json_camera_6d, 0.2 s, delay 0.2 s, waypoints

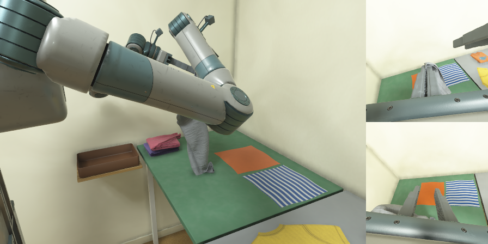R 150 -199 958, 59 39 71, 39 63 -67, 39. L 44 -223 1061, 90 33 30, 19 31 -93, 3. Base. Camera 1414, -3 -94 -33
{"right": {"position": [0.150, -0.199, 0.958], "rotation": [0.703, -0.676, -0.222, 0.391, 0.628, -0.673], "gripper": 0.039}, "left": {"position": [0.044, -0.223, 1.061], "rotation": [0.400, -0.891, -0.214, 0.193, 0.310, -0.931], "gripper": 0.003}, "base": [0.000, 0.000, 0.000]}

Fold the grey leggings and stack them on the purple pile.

{"right": {"position": [0.135, -0.204, 0.934], "rotation": [0.674, -0.706, -0.218, 0.424, 0.612, -0.668], "gripper": 0.039}, "left": {"position": [0.055, -0.225, 1.056], "rotation": [0.371, -0.904, -0.214, 0.212, 0.306, -0.928], "gripper": 0.000}, "base": [0.000, 0.000, -0.001]}
